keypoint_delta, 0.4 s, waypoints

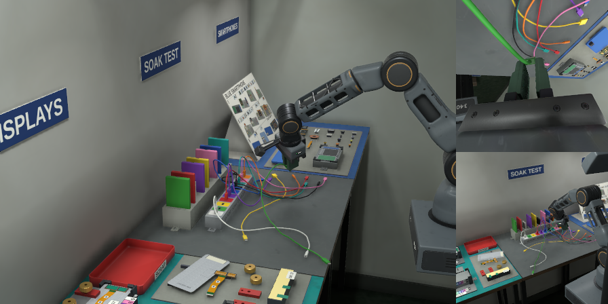R 199 667 1760, 10 89 43, -48 -34 81, 13. Base. Camera 802, 0 34 94, 100 0 0

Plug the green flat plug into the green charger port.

R438469461435510469461521453 B500500500
